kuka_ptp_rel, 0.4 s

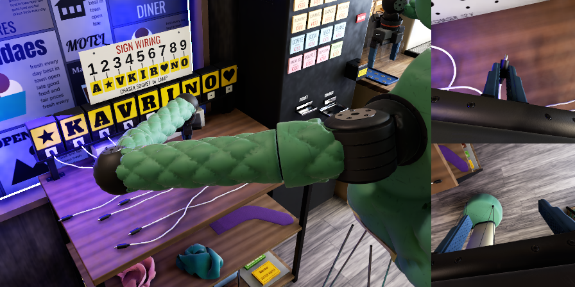R joints 83 82 -70 135 -81 100 -126, 507 -402 366, 0 0 -100, 0 -100 0, 110. L joints 70 50 -86 100 62 -59 33, 853 242 78, 39 -16 -91, -37 -93 0, 12. Torso joints 717. Base. Camera -305 800 928, 71 -42 -57, -53 -85 -2

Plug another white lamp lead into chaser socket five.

R: PTP_REL {A1 -0.08, A2 0.06, A3 -0.06, A4 0.00, A5 -0.09, A6 -0.10, A7 -0.06}
L: PTP_REL {A1 -1.59, A2 -0.24, A3 1.49, A4 -6.45, A5 -4.94, A6 -2.95, A7 16.21}
L: GRIP(0.0)
SET_torso({t1 0.8})
